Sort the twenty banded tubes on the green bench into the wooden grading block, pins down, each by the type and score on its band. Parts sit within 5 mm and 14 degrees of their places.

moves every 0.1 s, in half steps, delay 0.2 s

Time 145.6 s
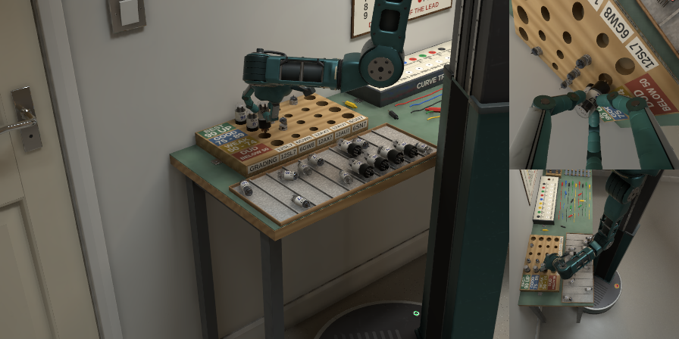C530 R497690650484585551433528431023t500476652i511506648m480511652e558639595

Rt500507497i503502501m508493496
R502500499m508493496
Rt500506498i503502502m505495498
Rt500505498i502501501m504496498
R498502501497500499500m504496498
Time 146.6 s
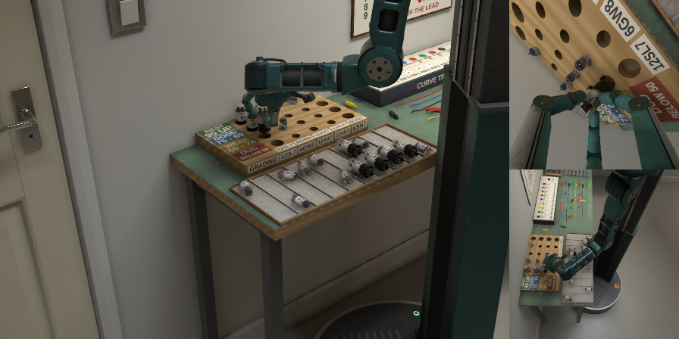C530 R496694652482583554432529433027t500476652i516509650m479512652e558639595

R498508501m506495497
R499506505m506495497
R497506507m505496498
R499508503
R501510495
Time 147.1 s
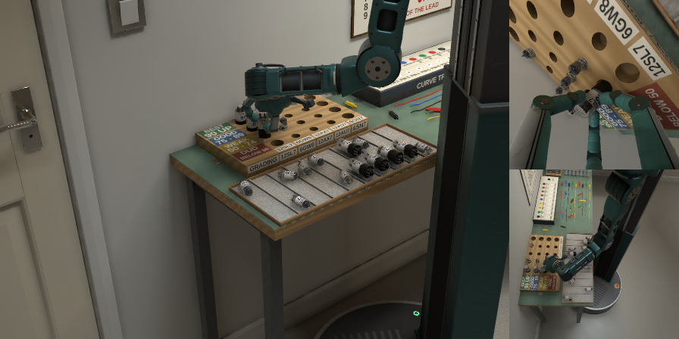C530 R496697652482582554432528433027t500476652i516509650m480512652e557639596

R504508488
R505506485
R506506487
R504506491
hold
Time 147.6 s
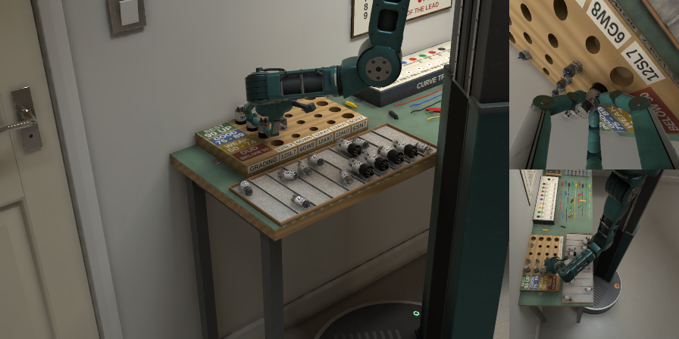C530 R496699650482582554432528433027t500476652i516509650m479512652e557639595

hold
hold
Rt500502499m503498499
Rt500501500m501500500
Rt500499500i501501500m499500500
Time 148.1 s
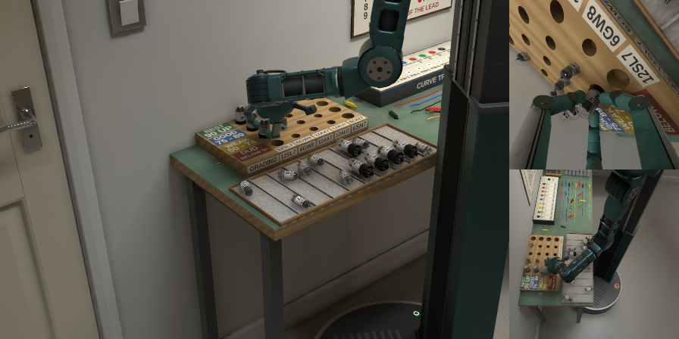C530 R497700649482582554432528433027t500476652i516509650m479512652e558639595

Rt500498500i502501500m499501500
Ri503502500m498501499
Rt500497500m498501500
Rt500495500i507504501m496503500
Rt500496500i507504502
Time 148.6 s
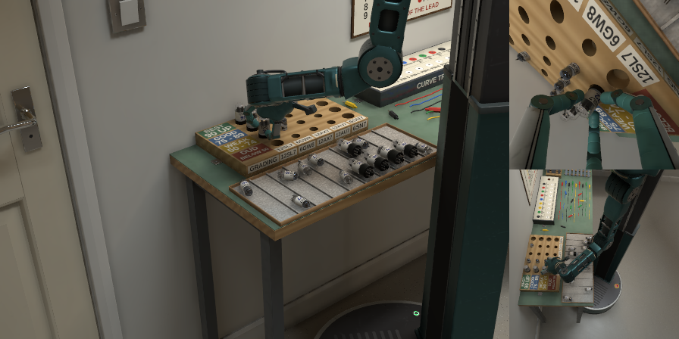C530 R497700649482583553432528433032t500474652i518510650m477513652e558639595

Ri507504502
hold
R500496500
R500490500
R502474496496498498500
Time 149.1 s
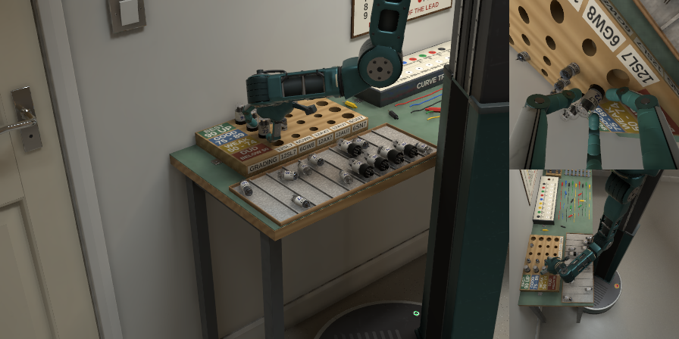C530 R497700649482582553432528433044t500469652i526515652m474515652e558639595

R507452489487498494500
R519450477471496487500
R529470463454494479500
R534492456442492474500
R534508451438492475500
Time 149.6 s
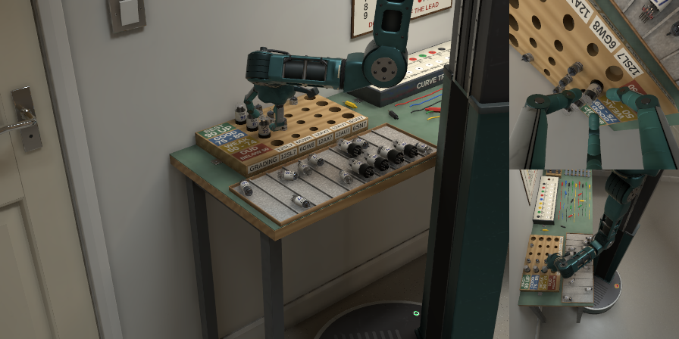C530 R500691645487591540435523427045t500469652i526515652m473515652e560639595

R535516450437492473500
R535520453436492471500
R535524453437490473500
R536532452439486476500
R531532462452490482500
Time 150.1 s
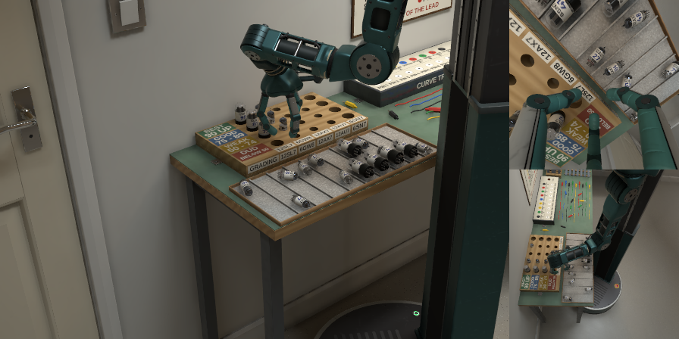C530 R509694632508599490443496418045t500469652i526515652m473515652e555639598

R516524481470498485500
R505514492487502489500
hold
R500502500
hold
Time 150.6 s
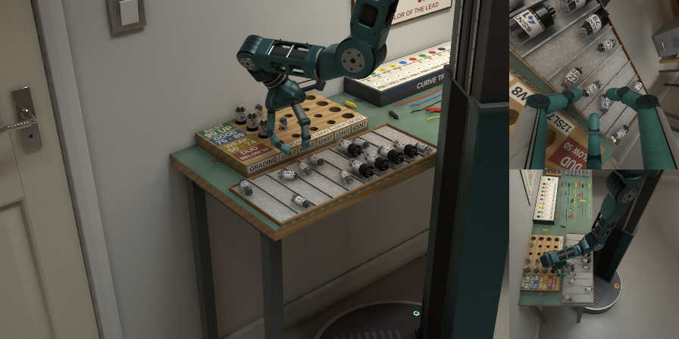C530 R516700623525586455444475421045t500469652i526515652m473515652e549637603

hold
R503520493494506490500t500504500i496498500m504498500
R506538487489512481500
R507542484492510484500t500504500i496498500m504498500
R507538484t500504500i496498500m504498500
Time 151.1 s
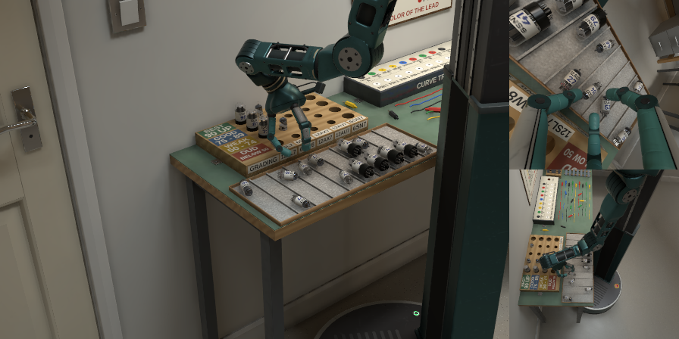C530 R516702623527584454442475422043t500470652i526515652m474515652e547637604

R508530486t500504500i496498500m504498500
R506522491t500501500i499500500m501500500
R504512495t500503499i496498498m505497498
Rt500505498i491495496m509495496
Rt500509497i487492494m513492494
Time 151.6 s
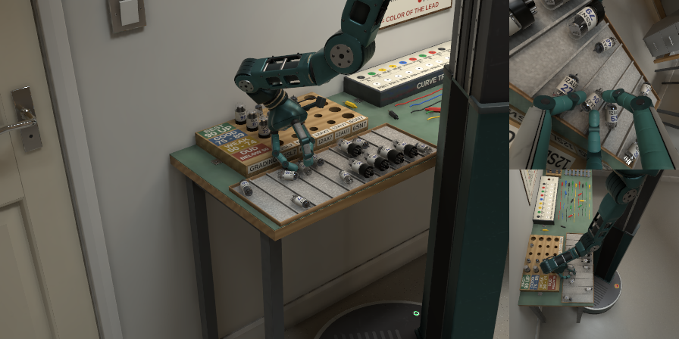C530 R518711619531581450437478425030t500478651i520512652m480512652e543635606

hold
Rt500505499i496498499m506497498
Rt500507498i498499500m506496498
Rt500503499i503502502m501499499
R499506498t500501500i505502503m500499500
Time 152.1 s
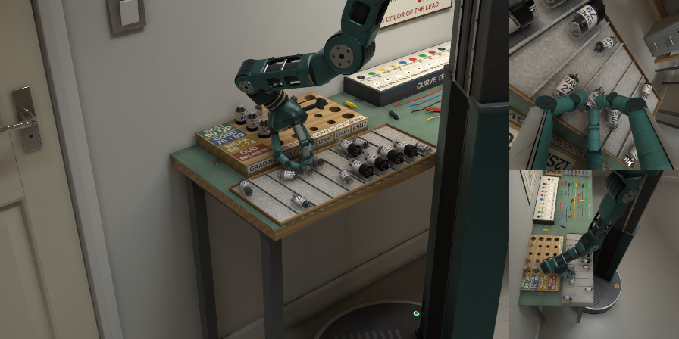C530 R518711619531581450437478425014t500480651i510506648m487508650e543636606

Rm500499500
R499506498i502501501
Rt500502499i499499499m502498499
Rm502498499
R499502498m502498499
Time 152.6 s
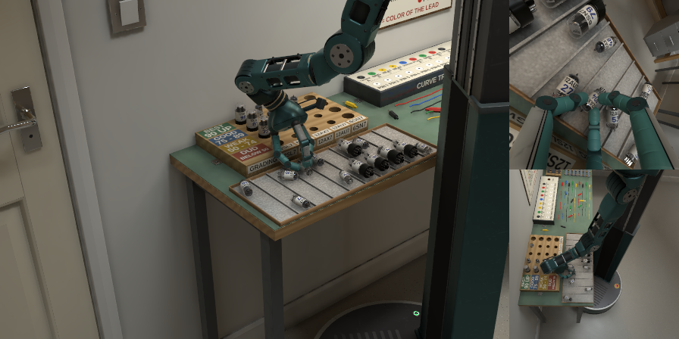C530 R518711619531581450437478425017t500481650i513508650m486508650e543635606

R499494498t500502500m501499500
R501476497501498506500m501499500
R503454498506494513500t500503499m502498499
R507438503514490522500t500503499m503497499
R511432507525486529500i499499500
R510438536533494524500t500497503i504502504m497502503
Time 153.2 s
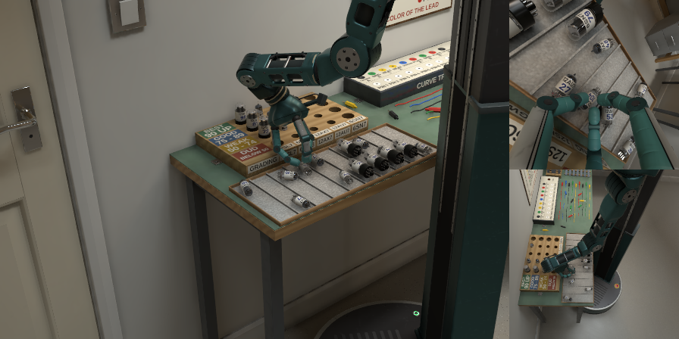C530 R518707619528583452440476424015t500482650i512507649m487508650e548637603

R505456581538514512500t500499503i502501504m498501503
R496472617542520512500t500501502
R491486627550510521500t500502499i497498499m503498499
R490492618551500525500t500502500i499499500m501500500
R497494568531498516500
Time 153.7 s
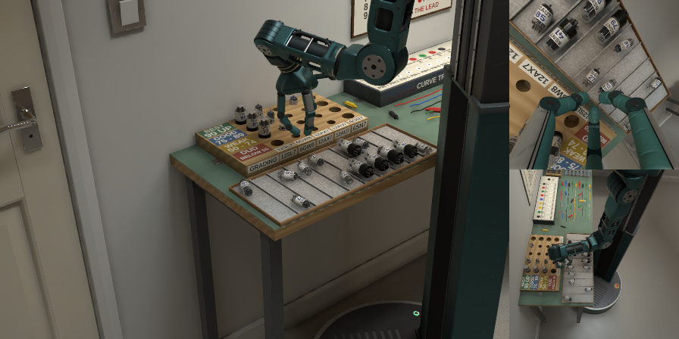C530 R519694635511597480442489420017t500482653i515508653m486508652e559639598

hold
hold
hold
hold
R500494500t500496500i504502500m496503500
